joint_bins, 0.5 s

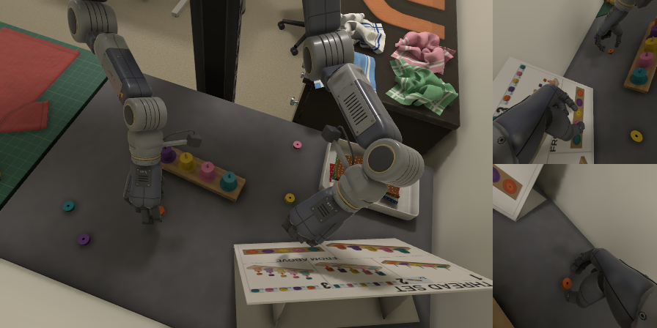R joints 4 32 -50 62 -2 -54 44, 577 -15 41, 3 1 -100, 100 8 3, 40, tips 15 20 124, 24 75 126, 6 74 126, -10 40 66, -21 39 60. L joints 27 50 -13 47 41 -87 -65, 599 307 147, -11 2 -99, -64 76 8, 14, tips 15 -26 125, 15 -67 125, 6 -43 74, -10 -40 66, -21 -39 59. Torso joints 716. Base. Camera 819 173 740, -50 1 -87, -14 99 9

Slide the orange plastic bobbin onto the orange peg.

124 127 129 111 124 143 134 105 128 128 128 128 128 128 128 128 128 128 128 128 128 128 128 128 128 128 128 128 128 128 37 128 128 128 128 128 128 128 128 128 128 128 128 128 128 128 128 128 128 128
